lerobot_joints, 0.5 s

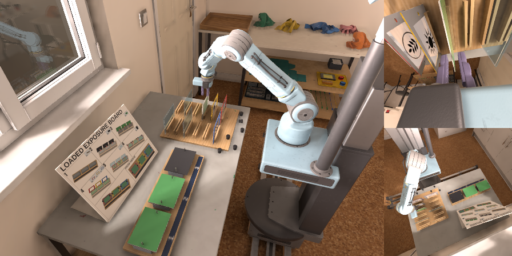R joints -13 46 -48 105 -120 -59 48, 539 -161 883, 0 0 -100, 100 2 0, 18. Torso joints 490. Base. Camera 238 1016 1665, 24 -72 -65, -95 -31 -1
{"j1.pos": -13.4, "j2.pos": 46.4, "j3.pos": -47.9, "j4.pos": 104.6, "j5.pos": -119.6, "j6.pos": -58.6, "j7.pos": 48.2, "grip.pos": 25, "t1.pos": 490.2, "forward.pos": 0.0, "left.pos": 0.0, "turn_left.pos": 0.0}

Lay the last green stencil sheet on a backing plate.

{"j1.pos": -12.9, "j2.pos": 47.4, "j3.pos": -47.2, "j4.pos": 104.9, "j5.pos": -118.9, "j6.pos": -57.3, "j7.pos": 47.1, "grip.pos": 25, "t1.pos": 490.2, "forward.pos": 0.0, "left.pos": 0.2, "turn_left.pos": 0.0}
